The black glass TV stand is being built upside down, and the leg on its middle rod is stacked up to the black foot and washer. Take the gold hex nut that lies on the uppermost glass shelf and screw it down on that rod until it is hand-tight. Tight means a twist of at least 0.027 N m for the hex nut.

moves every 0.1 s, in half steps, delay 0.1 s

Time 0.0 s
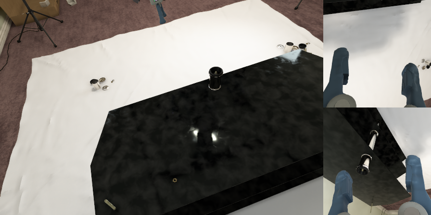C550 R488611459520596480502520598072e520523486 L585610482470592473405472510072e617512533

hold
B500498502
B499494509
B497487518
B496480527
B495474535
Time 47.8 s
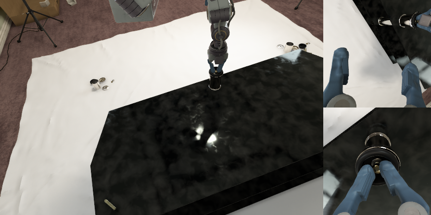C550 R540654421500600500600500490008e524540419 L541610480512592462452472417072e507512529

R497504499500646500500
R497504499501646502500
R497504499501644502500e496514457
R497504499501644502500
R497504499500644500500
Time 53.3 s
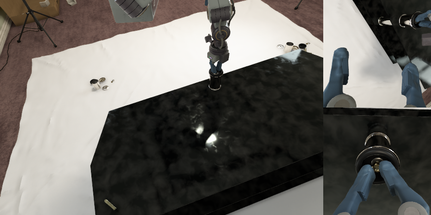C550 R540654421500600500576500565007e524539424 L541610479512592462452472417072e507512529

R498506501502456499500
R497506499500530500500
R497506499500588500500
R497506499500626500500
R497506499500640500500e500504457
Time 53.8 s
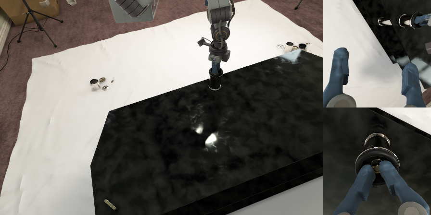C550 R540654421500600500561500579007e525540426 L541610479512591462452472417072e507512529

R497506499500644500500
R497506499500644500500
R497506499498644501500
R497506499499644503500
R497506499501646502500
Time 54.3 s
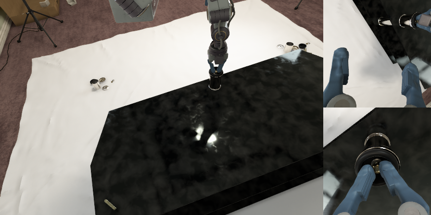C550 R540654421501600500599499489007e524540418 L541610479512591462452472417072e507512529

R497506499500646500500
R497506499500646500500
R496506500500644500500e496516457
R496506500500644500500
R496506500500644500500
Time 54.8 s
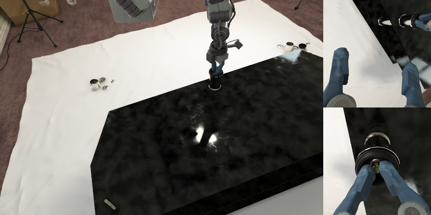C550 R540654421500600500541500409007e523541410 L541610479512591462452472417072e507512529

R496506500501644502500
R496506500501646502500
R496506500501646502500
R496506501500646500500
R496506501500644500500
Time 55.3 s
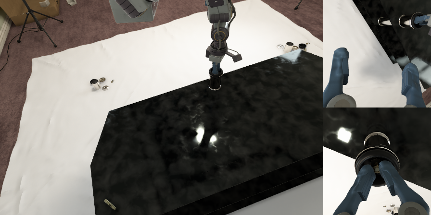C550 R540654421500600500441500419007e522544403 L541610479512591462452472417072e507512530

R498504501500644500500
R498504501500644500500
R498506501500644500500
R498506501500646500500
R498506501500646500500
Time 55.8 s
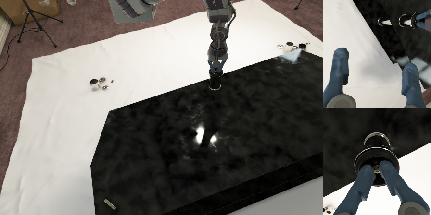C550 R540654420500600500400500509007e521548397 L541610479512591462452472417072e507512530

R498504501500646500500
R498504501500644500500
R498504501500644500500e493528473
R498504501500636500500
R500504500500598500500
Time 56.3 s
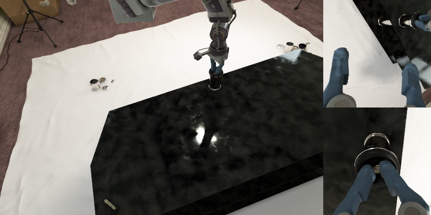C550 R540654421500600500458500591007e520552392 L541610479512591462452472417072e507512530

R500504500500554500500
hold
hold
hold
hold
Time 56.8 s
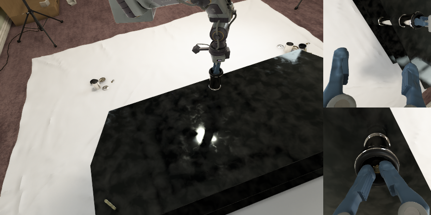C550 R540654421500600500499500600007e519554390 L541610479512592462452472417072e507512530

R500498500
R502494499500494500500
R502492499501456502500
R502494499500412500500
R500496500500378500500
R500500500500364500500
R498500501500358500500
